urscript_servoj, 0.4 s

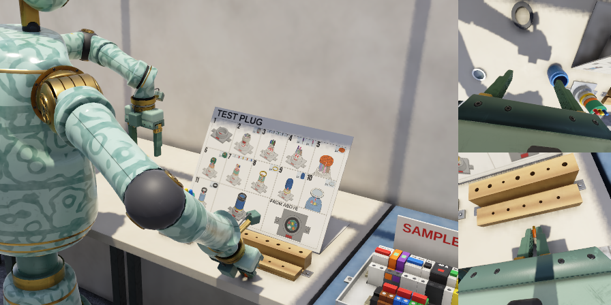R joints 7 80 -48 114 -154 22 30, 379 -359 16, 56 28 -78, 43 -90 -2, 8. L joints 89 40 -99 124 110 -99 -46, 362 142 152, 1 1 -100, 34 -94 0, 85. Torso joints 400. Base. Camera -263 -1272 748, 50 78 -37, 84 -53 2
servoj([0.1246, 1.3914, -0.8418, 1.9944, -2.6887, 0.3837, 0.5263]) # right
rq_move(236) # right
servoj([1.5593, 0.7026, -1.7215, 2.1563, 1.9196, -1.7315, -0.7944]) # left
rq_move(58) # left
set_torso([0.400])
set_base([0.000, 0.000, 0.0000])

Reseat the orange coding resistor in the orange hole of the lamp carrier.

servoj([0.1273, 1.4150, -0.8348, 2.0194, -2.6787, 0.3927, 0.5310]) # right
rq_move(243) # right
set_base([0.000, 0.000, -0.0003])
